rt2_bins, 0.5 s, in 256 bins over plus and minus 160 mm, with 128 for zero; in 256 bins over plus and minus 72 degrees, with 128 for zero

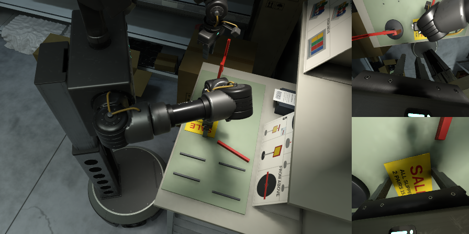R 453 -36 881, 0 0 -100, -44 -90 0, 104. L 430 67 1258, 0 0 -100, -73 -68 0, 26. Base. Camera 159 -679 1996, 11 54 -84, 99 -16 3

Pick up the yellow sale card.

0 129 129 184 145 122 89 25 128 128 128 128 128 128 195 128 128 128
